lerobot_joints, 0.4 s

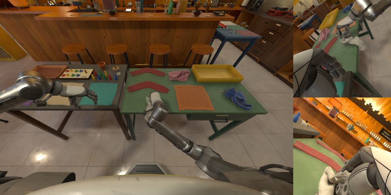R joints 14 14 -47 107 -32 -62 57, 604 -42 867, 48 4 -88, 87 8 48, 3, tips 17 43 135, 25 61 136, 6 63 135, -11 57 131. L joints 6 83 -9 134 92 -57 -16, 461 343 1000, 0 0 -100, -50 87 0, 69, tips 12 -8 134, 25 -94 135, 7 -93 135, -11 -94 131. Torso joints 763. Base. Head 0 50. Camera 131 2 1457, 64 0 -77, 0 -100 0
{"right_j1.pos": 14.2, "right_j2.pos": 14.1, "right_j3.pos": -47.1, "right_j4.pos": 106.6, "right_j5.pos": -32.0, "right_j6.pos": -62.3, "right_j7.pos": 57.1, "right_grip.pos": 3, "right_thumb_x.pos": 17.2, "right_thumb_y.pos": 42.6, "right_thumb_z.pos": 134.6, "right_index_x.pos": 24.6, "right_index_y.pos": 61.4, "right_index_z.pos": 135.6, "right_middle_x.pos": 6.3, "right_middle_y.pos": 63.0, "right_middle_z.pos": 135.1, "right_ring_x.pos": -11.5, "right_ring_y.pos": 56.9, "right_ring_z.pos": 131.0, "left_j1.pos": 6.3, "left_j2.pos": 82.7, "left_j3.pos": -8.7, "left_j4.pos": 134.0, "left_j5.pos": 92.4, "left_j6.pos": -57.2, "left_j7.pos": -16.3, "left_grip.pos": 67, "left_thumb_x.pos": 11.6, "left_thumb_y.pos": -8.1, "left_thumb_z.pos": 134.1, "left_index_x.pos": 25.0, "left_index_y.pos": -93.7, "left_index_z.pos": 135.5, "left_middle_x.pos": 6.6, "left_middle_y.pos": -93.4, "left_middle_z.pos": 135.4, "left_ring_x.pos": -11.5, "left_ring_y.pos": -94.2, "left_ring_z.pos": 131.4, "t1.pos": 763.0, "forward.pos": 0.0, "left.pos": 0.0, "turn_left.pos": 0.0, "pan.pos": -0.1, "tilt.pos": 49.9}

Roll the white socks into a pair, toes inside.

{"right_j1.pos": 18.9, "right_j2.pos": 14.0, "right_j3.pos": -45.7, "right_j4.pos": 102.8, "right_j5.pos": -25.4, "right_j6.pos": -63.5, "right_j7.pos": 55.8, "right_grip.pos": 0, "right_thumb_x.pos": 18.2, "right_thumb_y.pos": 50.5, "right_thumb_z.pos": 131.6, "right_index_x.pos": 24.0, "right_index_y.pos": 57.5, "right_index_z.pos": 134.4, "right_middle_x.pos": 6.2, "right_middle_y.pos": 60.6, "right_middle_z.pos": 134.1, "right_ring_x.pos": -11.5, "right_ring_y.pos": 57.1, "right_ring_z.pos": 131.7, "left_j1.pos": 6.2, "left_j2.pos": 82.8, "left_j3.pos": -8.6, "left_j4.pos": 134.1, "left_j5.pos": 92.5, "left_j6.pos": -57.2, "left_j7.pos": -16.3, "left_grip.pos": 67, "left_thumb_x.pos": 11.4, "left_thumb_y.pos": -7.7, "left_thumb_z.pos": 134.0, "left_index_x.pos": 25.0, "left_index_y.pos": -94.1, "left_index_z.pos": 135.5, "left_middle_x.pos": 6.5, "left_middle_y.pos": -93.3, "left_middle_z.pos": 135.5, "left_ring_x.pos": -11.4, "left_ring_y.pos": -94.7, "left_ring_z.pos": 131.3, "t1.pos": 762.9, "forward.pos": -0.1, "left.pos": 0.0, "turn_left.pos": 0.0, "pan.pos": -0.1, "tilt.pos": 49.9}
